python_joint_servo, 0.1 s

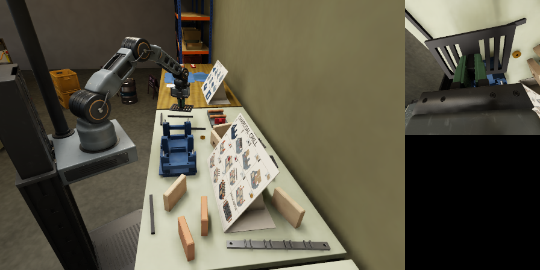R joints -22 50 76 0 55 -24, 577 211 166, 0 1 -100, 72 -70 0, 12. Torso joints 579. Base. Camera -24 -881 682, 49 71 -51, 83 -56 2
arm.servo_j([-0.385, 0.865, 1.321, 0.008, 0.953, -0.420])
arm.gripper.move(0.012)
torso.move(0.579)
base.move(0.000, 0.000, 0.000)

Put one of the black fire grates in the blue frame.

arm.servo_j([-0.355, 0.757, 1.460, 0.001, 0.926, -0.270])
arm.gripper.move(0.000)
